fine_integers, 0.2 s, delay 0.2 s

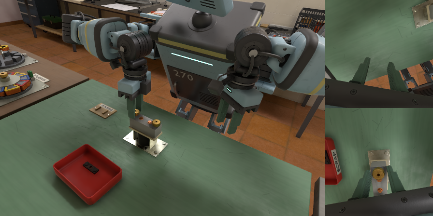R 441 -46 112, 2 0 -100, -99 -15 -2, 35. L 392 224 163, 1 -2 -100, -57 -82 1, 39. Base. Camera 855 302 502, -70 -42 -57, -55 83 6
44063,-4614,11174,-23746,20336,-166,3514,39192,22440,16255,29847,-9363,150,3893,0,0,0

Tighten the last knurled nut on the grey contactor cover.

44104,-4621,11132,-30245,8320,-274,3514,39181,22443,16237,29846,-9363,139,3893,4,-1,0
